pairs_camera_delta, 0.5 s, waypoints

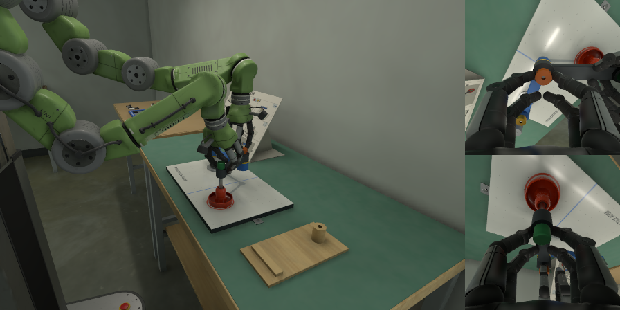R -17 28 805, 17 74 65, -86 -21 46, 19, tips 19 -17 147, 18 18 147, -18 15 146, -18 -14 146. L 21 -25 896, -3 93 38, -50 32 -81, 25, tips 19 21 147, 18 -20 146, -18 -9 143, -18 9 143. Base. Camera 461, 2 -93 -38

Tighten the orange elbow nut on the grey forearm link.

R: position x=+0 y=-1 z=-2 rotation rx=+0.4 ry=+0.5 rz=-0.1 grip=-15 thumb thumb_x=+1 thumb_y=+26 thumb_z=-12 index index_x=+0 index_y=-38 index_z=-19 middle middle_x=+0 middle_y=-38 middle_z=-27 ring ring_x=-1 ring_y=+35 ring_z=-23 | L: position x=-3 y=+4 z=-11 rotation rx=+1.0 ry=-36.8 rz=-15.1 grip=+9 thumb thumb_x=+0 thumb_y=+4 thumb_z=+0 index index_x=+0 index_y=-5 index_z=+0 middle middle_x=+0 middle_y=-16 middle_z=+4 ring ring_x=+0 ring_y=+15 ring_z=+4 | base forward=+0 left=+0 turn_left=+0.0
